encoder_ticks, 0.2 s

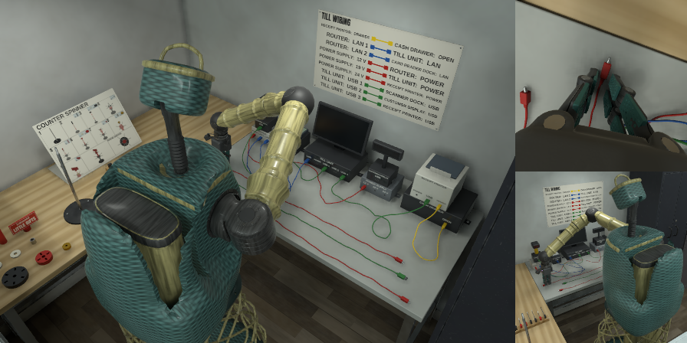R joints 104 -12 58 86 -71 -55 4, 608 334 29, 1 4 -100, 100 -9 0, 21. Torso joints 680. Base. Camera -584 -715 1314, 62 44 -65, 56 -83 -3
3232,1912,2705,3030,1237,1424,2090,21,680,0,0,2048

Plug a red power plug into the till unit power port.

3222,1911,2703,3028,1226,1426,2095,21,679,0,0,2048
